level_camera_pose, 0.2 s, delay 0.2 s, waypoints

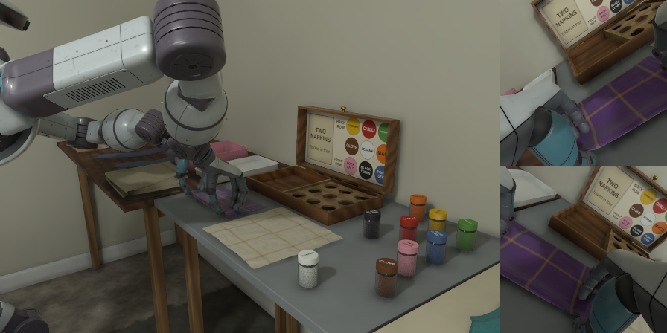R -88 465 1187, 0 100 0, 83 0 56, 32, tips 21 32 153, 30 84 155, 6 85 155. L -204 464 1362, 1 100 0, -83 0 -56, 32, tips 21 -32 153, 30 -84 155, 6 -84 155. Base. Camera 497, -1 28 96, 100 4 0
R478616547500600500583500556032t500500500i500500500m500500500 L449616591501600500417500444032t500500500i500500500m500500500 B500500500

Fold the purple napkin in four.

R478610547500600500583500556039t500497500i500503500m500502500 L449610590501600500417500444038t500502500i500498500m500498500
